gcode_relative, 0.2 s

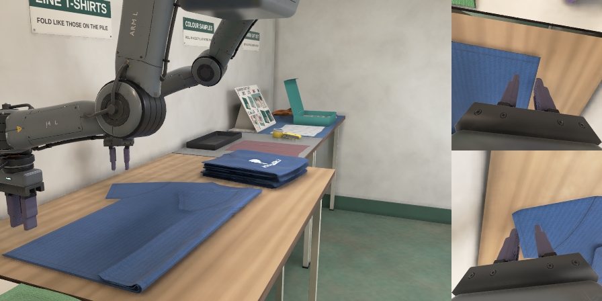R 534 -221 74, 0 0 -100, -84 -54 0, 33. L 414 260 69, 0 0 -100, 100 0 0, 32. Base. Camera -363 853 423, 41 -89 -21, -91 -42 0

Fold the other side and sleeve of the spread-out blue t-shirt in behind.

T1 G91 G1 X0.3 Y-0.4 Z-6.3
T2 G91 G1 X-0.3 Y0.2 Z-5.6
M100 (base) 0.6 0.0 0.0
